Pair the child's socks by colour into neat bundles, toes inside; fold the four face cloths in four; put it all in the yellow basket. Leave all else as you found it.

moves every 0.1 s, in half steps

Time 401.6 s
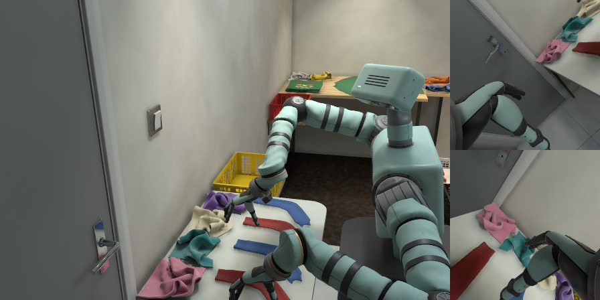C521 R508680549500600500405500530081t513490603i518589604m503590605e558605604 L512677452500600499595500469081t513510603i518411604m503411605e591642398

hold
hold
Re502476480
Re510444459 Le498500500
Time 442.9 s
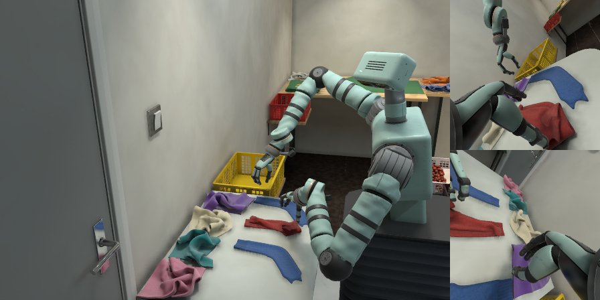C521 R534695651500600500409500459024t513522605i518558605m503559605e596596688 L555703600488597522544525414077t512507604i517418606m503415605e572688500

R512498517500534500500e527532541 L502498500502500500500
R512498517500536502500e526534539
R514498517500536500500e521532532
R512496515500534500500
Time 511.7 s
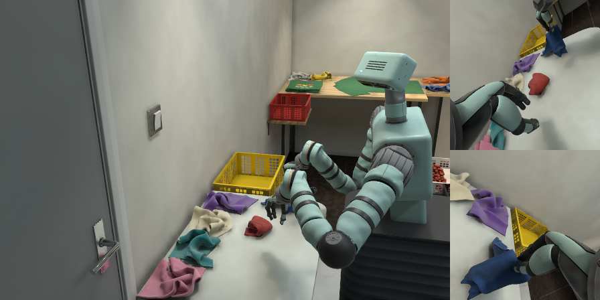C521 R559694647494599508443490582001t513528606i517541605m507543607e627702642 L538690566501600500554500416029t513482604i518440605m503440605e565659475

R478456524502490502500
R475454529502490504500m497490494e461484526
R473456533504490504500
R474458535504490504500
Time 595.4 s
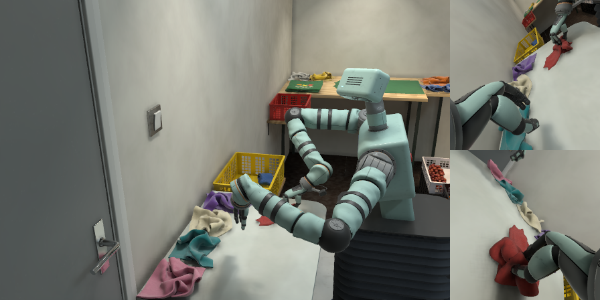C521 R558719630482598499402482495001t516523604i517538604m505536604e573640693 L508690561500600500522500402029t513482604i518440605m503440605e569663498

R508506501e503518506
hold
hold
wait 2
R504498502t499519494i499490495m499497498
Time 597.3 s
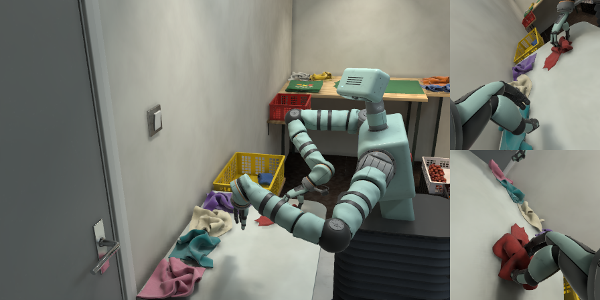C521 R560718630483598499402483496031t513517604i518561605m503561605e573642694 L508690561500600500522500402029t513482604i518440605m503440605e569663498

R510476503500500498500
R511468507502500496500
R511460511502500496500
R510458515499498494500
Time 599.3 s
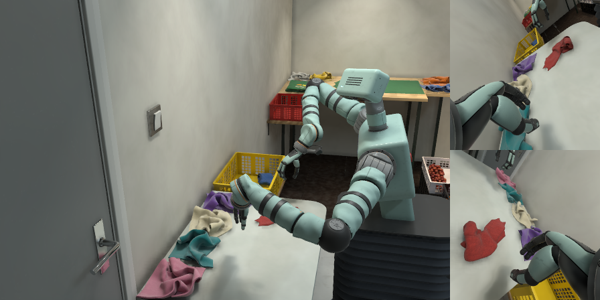C521 R561692655499600499403499478031t513517604i518561605m503561605e601616726 L508690561500600500522500402029t513482604i518440605m503440605e569663498

Le495510507
Le492544521
Le488576539
L502496502e486586554
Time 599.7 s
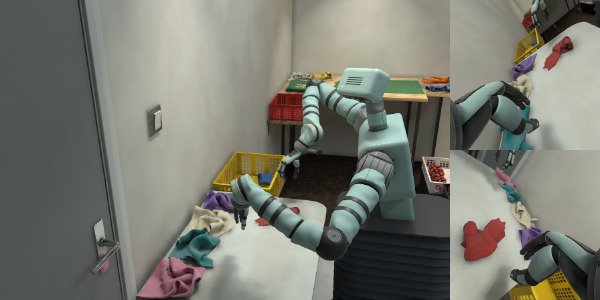C521 R561692655499600499403499478031t513517604i518561605m503561605e601616726 L508690561500600501522501402029t513482604i518440605m503440605e568672502

Le483582564
L502496502498500500500e481572570
Le480562573
Le480552575
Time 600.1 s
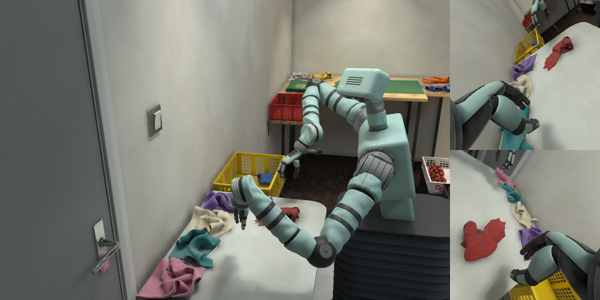C521 R561692655499600499403499478031t513517604i518561605m503561605e601616726 L508690561500600501522501402029t513482604i518440605m503440605e565688516

L504498502t500499500m500501500e482540572
R501496508 L505498510498496500500t500498500i500501500e488526554
R500498518500498500500 L508496519498490500500t501493499i500505499m500503499e495516529
R497498530500496500500 L513496529498482500500t500498500i500503500m500502500
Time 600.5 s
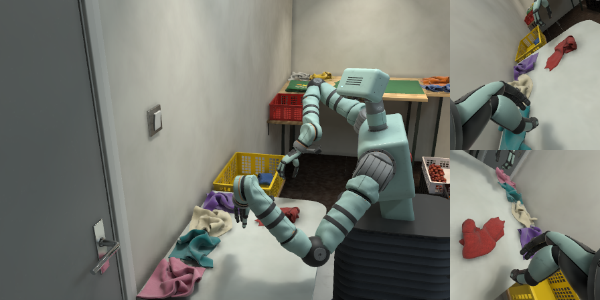C521 R561692657500600499403500477031t513517604i518561605m503561605e603617728 L509690564500600500528500404023t513478604i518442605m503442605e563695527

R496498539500494500500 L516498537500476500500t500495499i500503499m500502499
R495498545500494500500 L519502542500472500500t501488497i500507498m500505499
R495498551500494500500 L519504548500468498500t500502500i500499500m500500501
R493496551500492500500e547496523 L519504550500466498500i500497501m500499501e510524535
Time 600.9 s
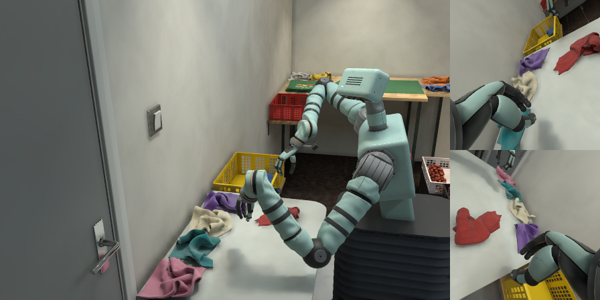C521 R559692668500600499404500472031t513517604i518561605m503561605e613618734 L512691574501600500549500413017t513474603i518445604m503444605e565700531

R493496547500492500500 L519504548500468500500e510524539
R495498545502492500500 L519506546500466500500e510522535
R496498543502492500500 L519508544500466500500t500501501e509520531
R494496539500492500500 L519506544500466500500e509516529
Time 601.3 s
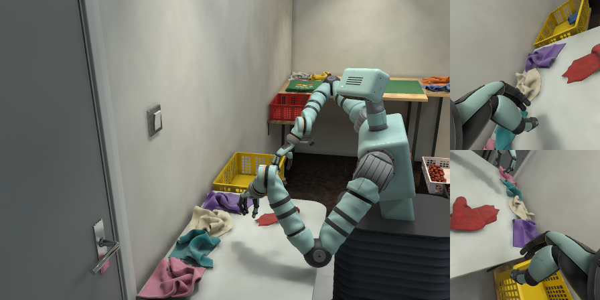C521 R558692678500600500406500465031t513517604i518561605m503561605e622617738 L516693584500600500570500429024t513479604i518443605m503443605e568705538

R496496535500492500500 L519508544500466500500e507514529
R497498532500492500500 L519510542500468500500e507514531
R497498528500494500500 L518510540500468500500e505512530
R496496523500494500500 L518508540500466500500e503510532
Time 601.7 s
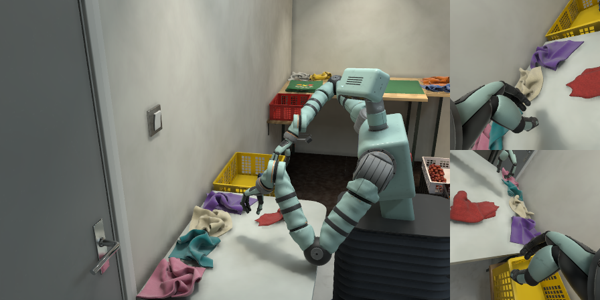C521 R556692685500600499408500460031t513517604i518561605m503561605e627617740 L520696594500600500586499450024t513479605i518443605m503443605e569707544

R498498518502492500500 L518510538500466500500e504510534
R499498514502492500500 L516510539500466500500e506510538
R499496510500492500500 L516510537500466500500e509510545
R501496506500494500500 L518510536500466500500
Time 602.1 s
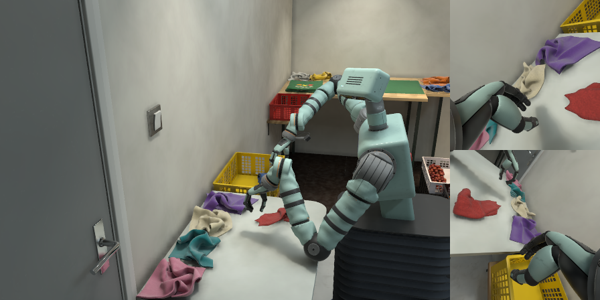C521 R556692688500600499411500455031t513517604i518561605m503561605e629617740 L523699602500600500597500475024t513479605i518443605m503443605e571710553

R502498500500496500500 L518512536500466502500
R502498498500500500500 L500496498500500500500
hold
L502498498
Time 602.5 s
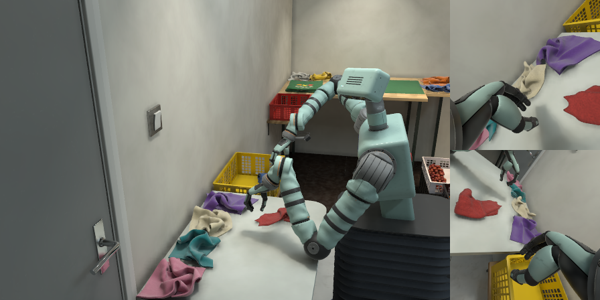C521 R556692688500600499411500454031t513517604i518561605m503561605e629617740 L523699603500600500597500475024t513479605i518443605m503443605e571710555

R502496498
hold
hold
Le476480464
L502496498e452456427
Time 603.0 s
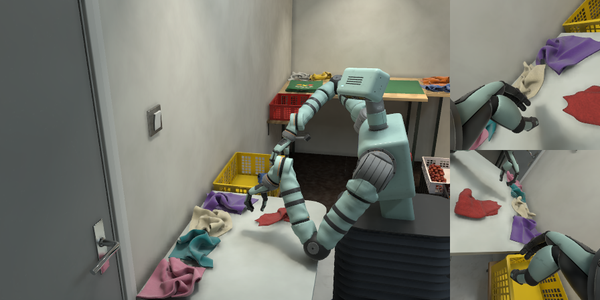C521 R556692688500600499411500454031t513517604i518561605m503561605e629617740 L524699603500600499597500475024t513479605i518443605m503443605e570709552

Le445440415
Le447430419
Le450422427
Le453416437
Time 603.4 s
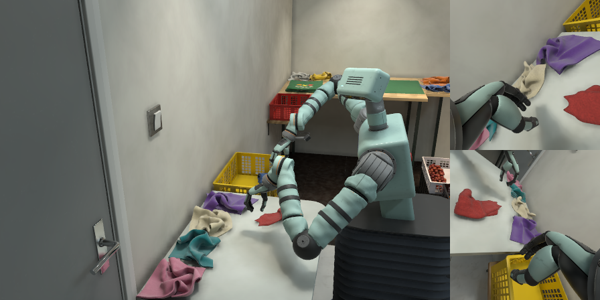C521 R556692688500600500411500454031t513517604i518561605m503561605e629617740 L523699603500600499597500475024t513479605i518443605m503443605e558694535

Le458412446
L502496498e467416457
Le481446476
hold
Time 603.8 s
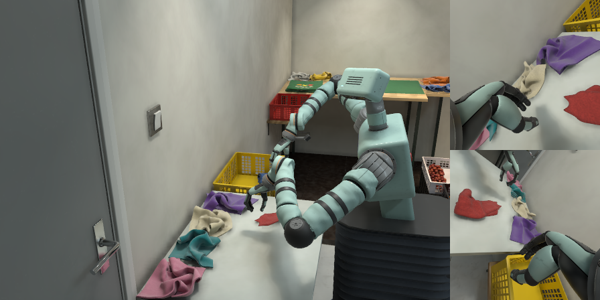C521 R556692688500600500411500454031t513517604i518561605m503561605e629617740 L523699603500600500597500475024t513479605i518443605m503443605e551678526

L502496498
hold
hold
R502498498 L502498498
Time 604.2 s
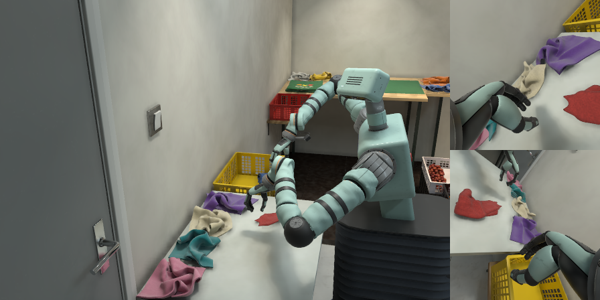C521 R556692688500600500411500454031t513517604i518561605m503561605e629617740 L523699603500600500597500475024t513479605i518443605m503443605e551677525

R502500498e490496497 L502500500e506500501
Re487488495 Le512496503
R502498500e485482494 Le518492502
R502500500e483480494 Le524488499
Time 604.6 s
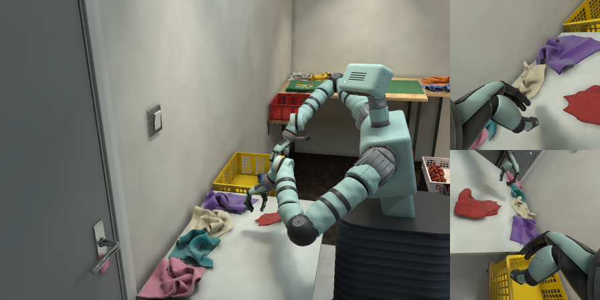C521 R556692688500600500411500454031t513517604i518561605m503561605e628614739 L523699603500600500597500475024t513479605i518443605m503443605e553676525

Re483478492 Le526484499
Re483478492 Le526480499
Re483482492 Le526480499
R502496498e487484493 Le524478501
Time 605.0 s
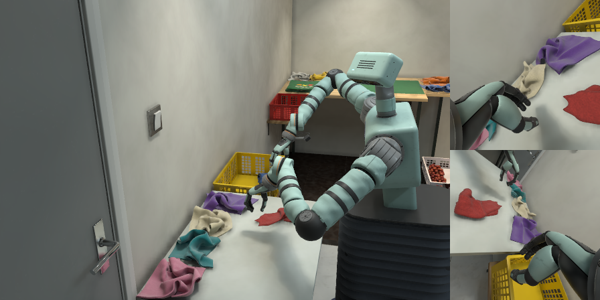C521 R556692688500600499411500454031t513517604i518561605m503561605e625609738 L523699603501600500597499475024t513479605i518443605m503443605e559671525

Re489486493 L502496498e520478500
Re491488495 Le514482501
R502496500e494494497 L502496500e510488503
Re496496498 Le504492504
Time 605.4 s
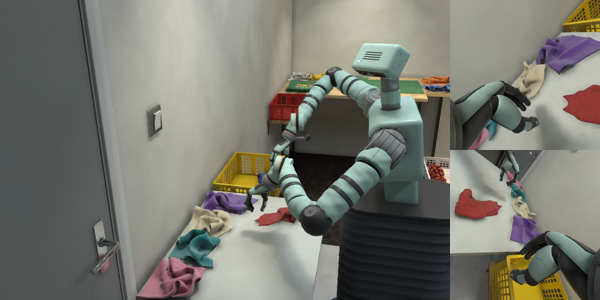C521 R556692688500600499411500454031t513517604i518561605m503561605e624607737 L524699603501600500597499475024t513479605i518443605m503443605e562667525

hold
hold
hold
hold
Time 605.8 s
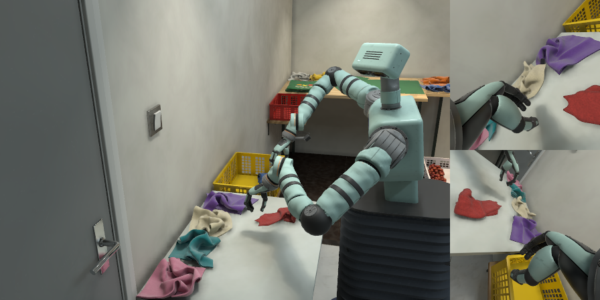C521 R556692688500600499411500454031t513517604i518561605m503561605e624606737 L523699603501600500597499475024t513479605i518443605m503443605e563667525

L504500504500494500500
L507504509500488502500
L507506513500484502500
L508508517500480500500
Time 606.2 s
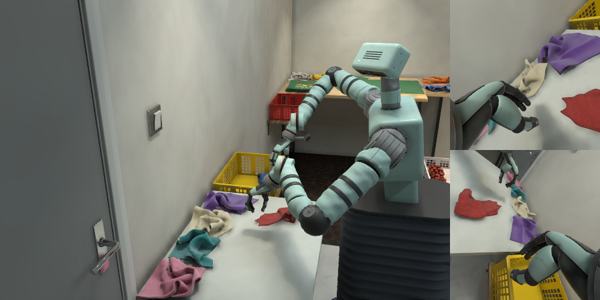C521 R556692688500600500411500454031t513517604i518561605m503561605e624606737 L524701605500600500599500485024t513479605i518443605m503443605e563669528

L510510521500476502500
L512514523500474502500
L512514523500474502500
L510514521498474502500
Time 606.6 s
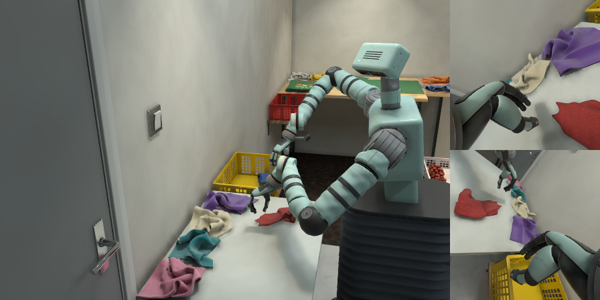C521 R556692688500600500411500454031t513517604i518561605m503561605e624606737 L527705610499600500600501505024t513479605i518443605m503443605e564676538

L512514523498474502500
L512514523500474502500
L510514523500472502500
L510514521500472502500e520522552
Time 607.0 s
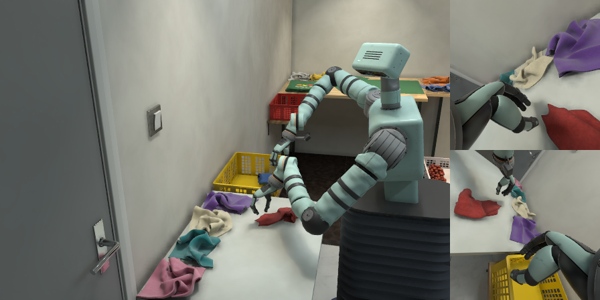C521 R556692688500600500411500454031t513517604i518561605m503561605e624606737 L529709615498600499597502526024t513479605i518443605m503443605e568682550

L512512519500476502500e517518546
L510510517500480500500
L507508513500484500500
L507506509500488502500e521512530
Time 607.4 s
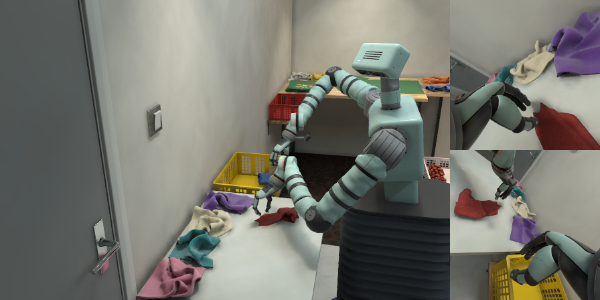C521 R556692688500600499411500454031t513517604i518561605m503561605e624606737 L530712619498600499592502540024t513479605i518443605m503443605e573686559

L504502504500492502500
hold
L502496498
hold
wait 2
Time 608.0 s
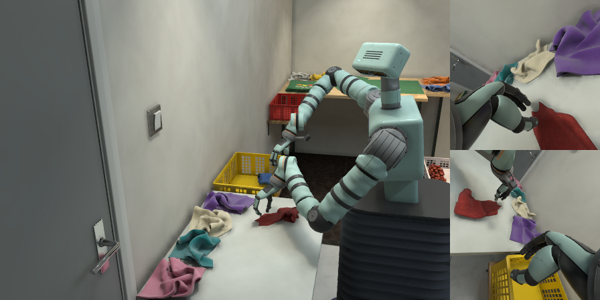C521 R556692688500600499411500454031t513517604i518561605m503561605e624606737 L531712620497600499591503542024t513479605i518443605m503443605e575688561

L500496496
hold
hold
hold
L502502496
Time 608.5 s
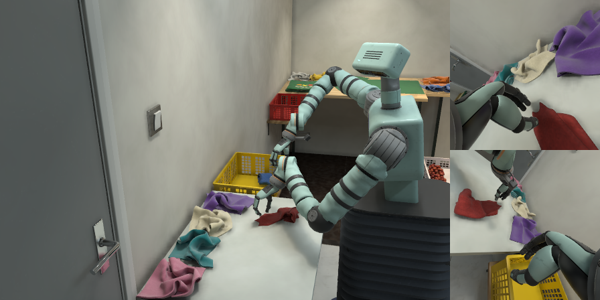C521 R556692688500600499411500454031t513517604i518561605m503561605e624606737 L530712619497600499591503542024t513479605i518443605m503443605e575688561

L502508496
L502512498
L502516500
L502520498
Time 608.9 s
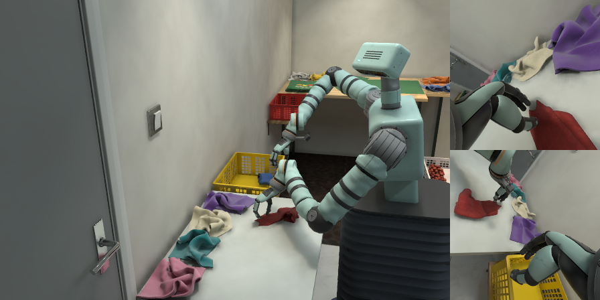C521 R556692688500600499411500454031t513517604i518561605m503561605e624606737 L530716619497600499591503542024t513479605i518443605m503443605e574687560

L500520498
L502520498
L502518498e489492493
L502512498
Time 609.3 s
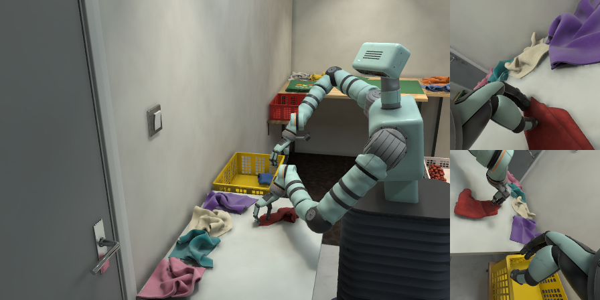C521 R556692688500600499411500454031t513517604i518561605m503561605e624606737 L530721619497600499591503542024t513479605i518443605m503443605e573687558

L502508498
L502504498
hold
hold
Lt500497500i500502500m500503500
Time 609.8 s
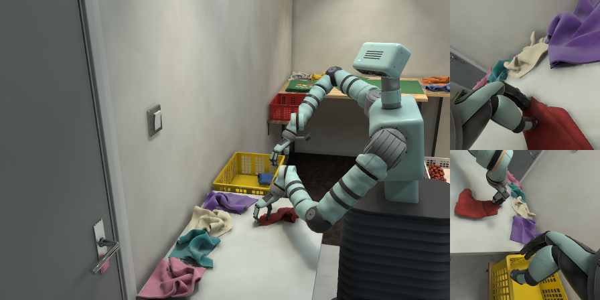C521 R556692688500600499411500454031t513517604i518561605m503561605e624606737 L530721619497600499591503542023t513478605i518443605m503443605e573686558

Lt500495500i500504500m500505500
Lm500505500
Lt500495500i500504500m500506500
Lt500495500i500504500m500506500
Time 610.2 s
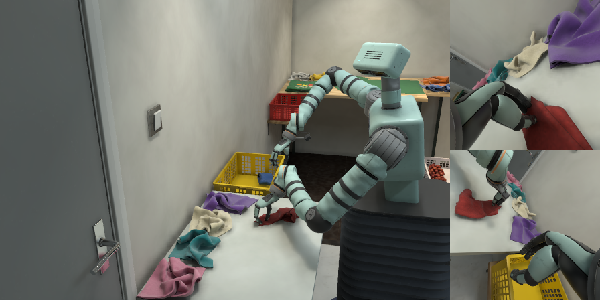C521 R556692688500600499411500454031t513517604i518561605m503561605e624606737 L530721619497600499591503542013t513474605i518447605m503449606e573686558

Lt500495500i500504500m500506500
Lt500495500i500504500m500506500
Lt500495500i500504500m500506500
Lt500495499i500504500m500506499
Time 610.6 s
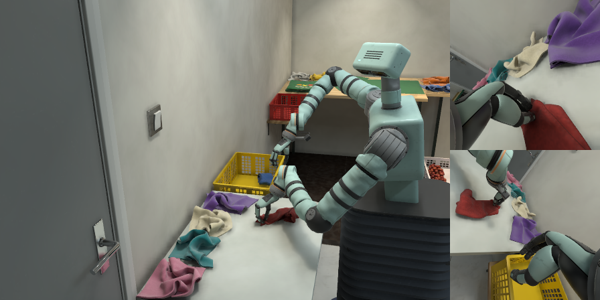C521 R556692688500600499411500454031t513517604i518561605m503561605e624606737 L530721619497600499591503542002t513469605i518452605m503456606e573686558

Lt500494499i500505500m500506499
Lt500494500i500505500m500505499
Lt500499500i500506500
Lt500500499i500506499
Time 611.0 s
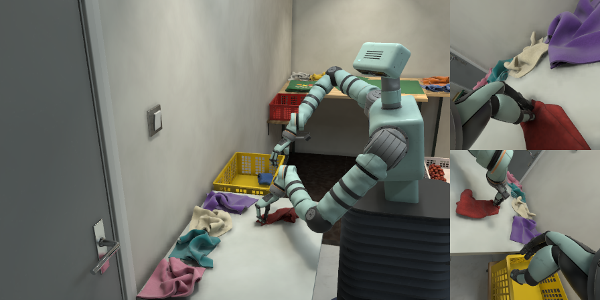C521 R556692688500600499411500454031t513517604i518561605m503561605e624606737 L530721619497600499591503542000t513468606i518456606m502459606e573686558

Lt500498499
Lt500487497i499506498m501504498
Lt501479493i498510495m501506496
Lt502474489i498514493m502508495
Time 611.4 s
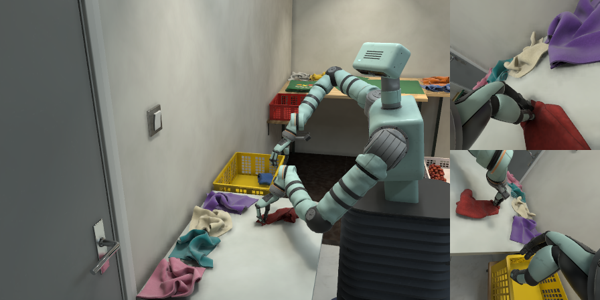C521 R556692688500600499411500454031t513517604i518561605m503561605e624606737 L530721619497600499591503542000t512467605i517455606m502460605e573686558

Li498516493
Lm502508496
hold
hold
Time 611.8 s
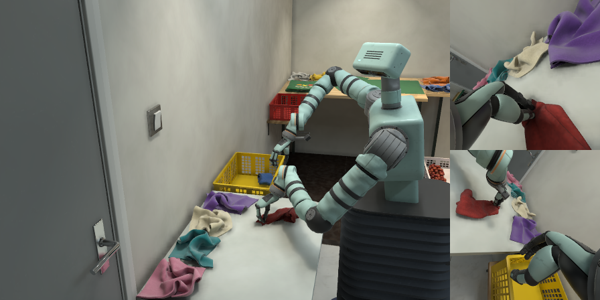C521 R556692688500600499411500454031t513517604i518561605m503561605e624606737 L530721619497600499591503542000t514466605i520456606m505461606e573686558

hold
hold
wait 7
L502494498500504500500
L502484498498508502500
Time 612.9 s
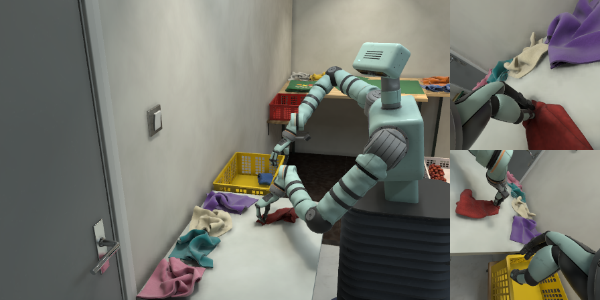C521 R556692688500600499411500454031t513517604i518561605m503561605e624606737 L530721619497600499592503540000t514466605i520456606m506461606e572686557

L502472496498512504500
L504462496500514504500
L503458494501516506500
L503454494499518506500e482486482
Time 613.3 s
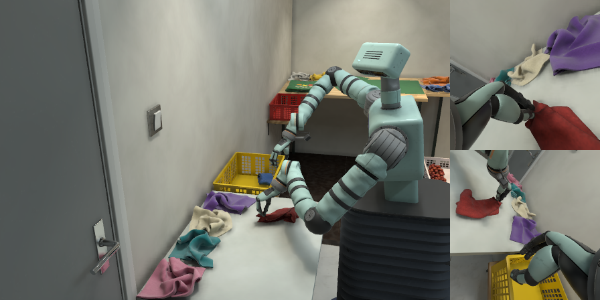C521 R556692688500600499411500454031t513517604i518561605m503561605e624606737 L530713618493600499595507529000t514466605i520456606m506462605e571685554

L504454496499518506500e480484484
L504454496499518506500e482484484
L503452494499518506500
L504452496498518504500
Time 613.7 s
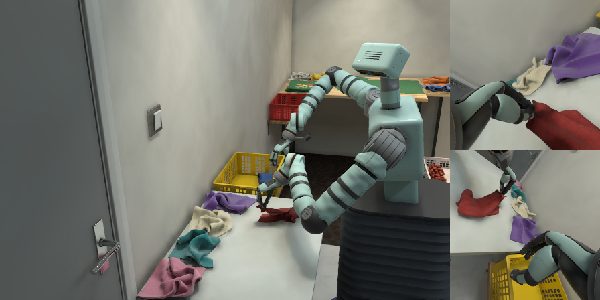C521 R556692688500600499411500454031t513517604i518561605m503561605e624606737 L531702618488599499598512515000t514466605i520456606m506462605e568682550

L502454496498518504500
R502498498 L502454496499518506500
L501456494499518506500e480476482
L503462494498516504500e480476484
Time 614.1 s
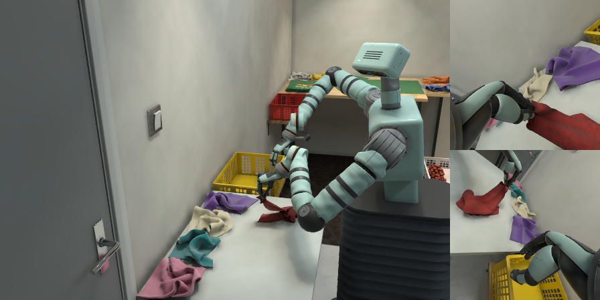C521 R556692688500600499411500454031t513517604i518561605m503561605e624606737 L531693617484599500599516501000t514465605i520456606m506462605e564678547

L504470496500512504500
L502476498500508502500
L502486498
hold
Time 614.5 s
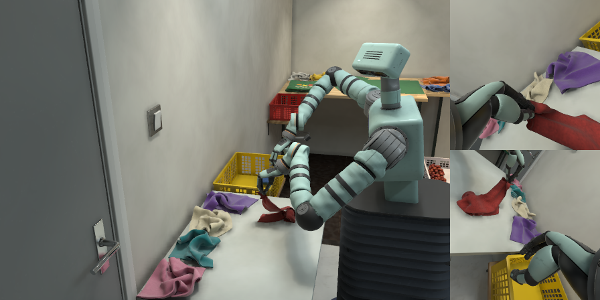C521 R556692688500600499411500454031t513517604i518561605m503561605e624606737 L531689617483599501598517496000t513465605i520457606m506462605e562676545

L502496498500500502500
Lt502477490
hold
hold
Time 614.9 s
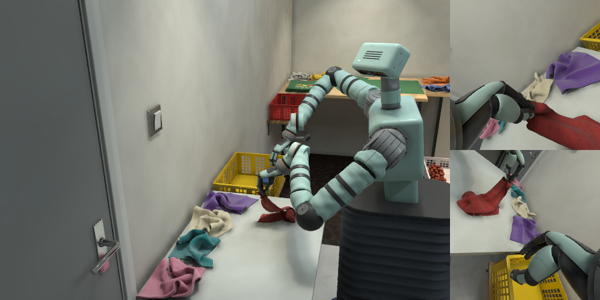C521 R556692688500600499411500454031t513517604i518561605m503561605e624606737 L531689617482598501598518496000t513465605i520457606m506462605e562676545

hold
L504488502500504502500t502477490
L506476503500508504500
L508466503503512506500
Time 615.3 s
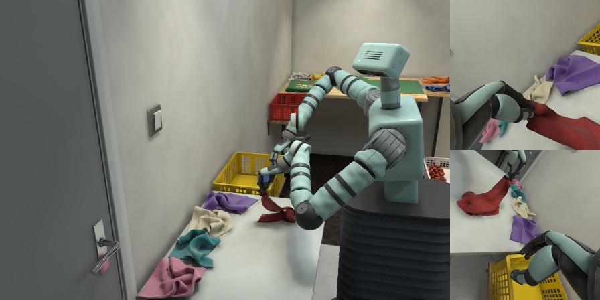C521 R556692688500600499411500454031t513517604i518561605m503561605e624606737 L531686617480598502598520492000t514462604i519460605m506461606e562675545

L508458503503516510500
L508452501503518512500e480470484
L508450501503518512500e478466482
L506448501501520512500
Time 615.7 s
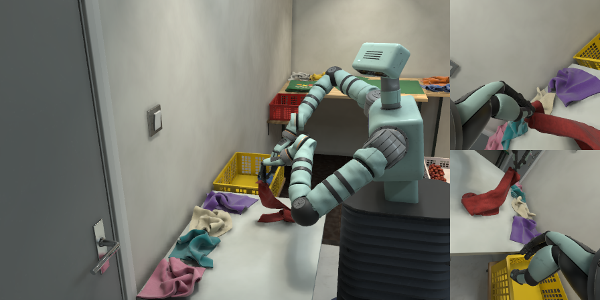C521 R556692688500600499411500454031t513517604i518561605m503561605e624606737 L533676618472596507593529479000t513460604i520460605m506461606e558670542

L504448500501520512500
L504450498503520512500
L504450498503520510500
L502450498503516508500
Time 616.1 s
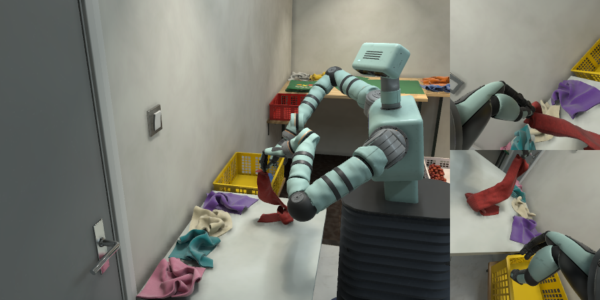C521 R556692688500600499411500454031t513517604i518561605m503561605e624606737 L533665618466593513587537466000t513460604i520460605m506461606e554663538

L500450496503512508500
L494452497503510506500e488466483
L489452495503510506500e488464481
L485452492505508506500
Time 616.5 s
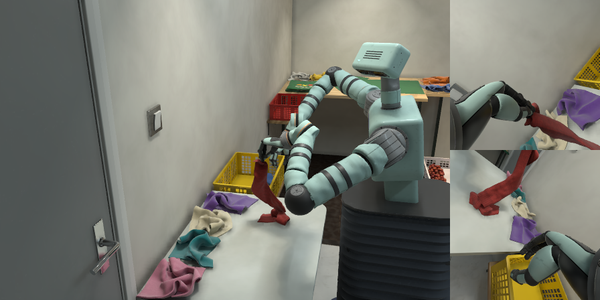C521 R556692688500600499411500454031t513517604i518561605m503561605e624606737 L531655618463591518582541460000t513460604i520460605m506461606e552655534

L479454492504508504500
L475452491503510506500
L475454489503510506500
L475460489502508504500
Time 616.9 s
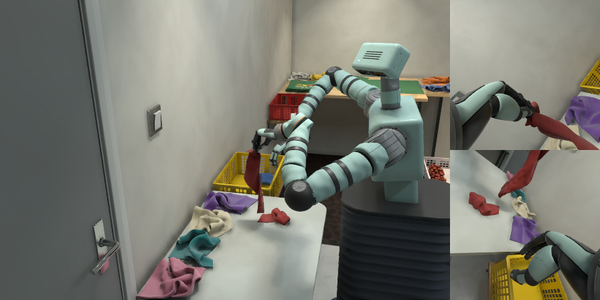C521 R556692688500600499411500454031t513517604i518561605m503561605e624606737 L525645616462589523577545455000t513460604i520460605m506461606e551649530

L475464489502506504500
L479470490502504504500
L485476494502504504500
hold
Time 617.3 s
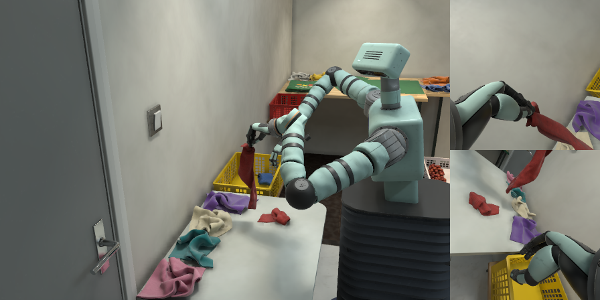C521 R556692688500600500411500454031t513517604i518561605m503561605e624606737 L520639615460588525575547453000t513460604i520460605m506461606e551646527

L500494498
hold
hold
hold
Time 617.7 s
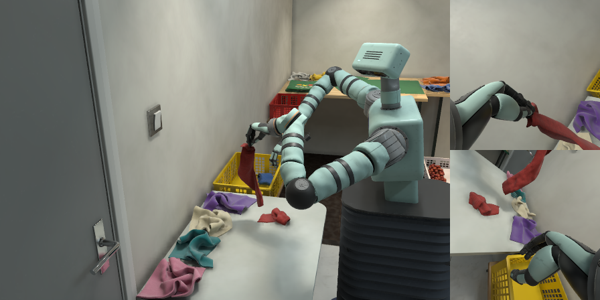C521 R556692688500600500411500454031t513517604i518561605m503561605e624606737 L520639615460588525575547453000t513460604i520460605m506461606e551646526

hold
L504500500
hold
hold
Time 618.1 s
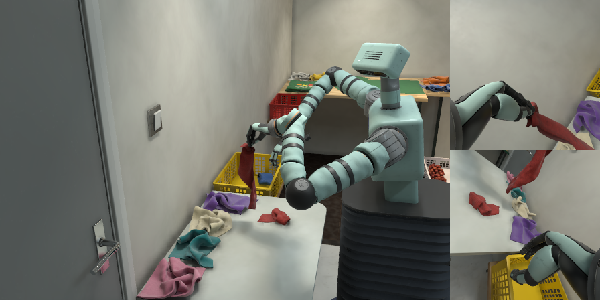C521 R556692688500600500411500454031t513517604i518561605m503561605e624606737 L520640615460588525575547453000t513460604i520460605m506461606e551646526

hold
hold
hold
hold
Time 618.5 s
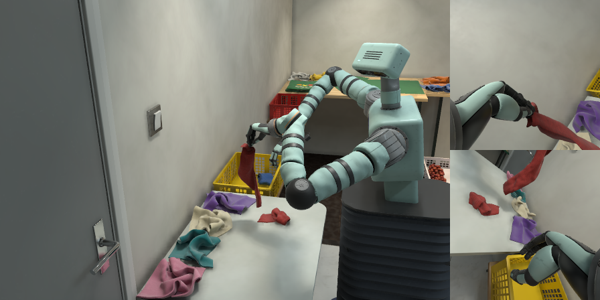C521 R556692688500600500411500454031t513517604i518561605m503561605e624606737 L520640615460588525575547453000t513460604i520460605m506461606e551646526

hold
hold
hold
hold
